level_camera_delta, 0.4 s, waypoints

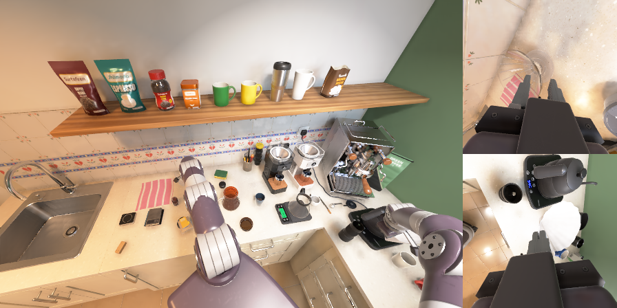R 653 666 253, 48 87 8, 86 -49 16, 3. L -316 852 696, -30 89 34, 58 45 -68, 38. Base. Head 48 42. Camera 944, 0 67 74, 100 0 0

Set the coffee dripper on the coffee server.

R500500500500500500497 L499502500500500500500 B500500500
